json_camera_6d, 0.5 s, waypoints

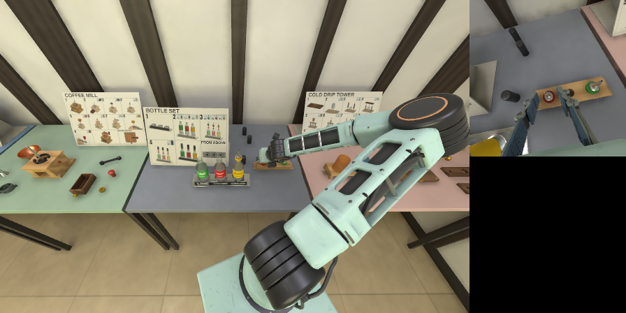R 152 16 889, -3 14 99, 100 -3 4, 45. Base. Camera 729, 0 -67 -74
{"arm": {"position": [0.152, 0.016, 0.889], "rotation": [-0.035, -0.989, 0.141, 0.999, -0.030, 0.035], "gripper": 0.045}, "base": [0.000, 0.000, 0.000]}

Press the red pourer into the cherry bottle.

{"arm": {"position": [0.151, 0.023, 0.904], "rotation": [-0.036, -0.989, 0.142, 0.999, -0.032, 0.027], "gripper": 0.018}, "base": [0.000, 0.000, 0.000]}
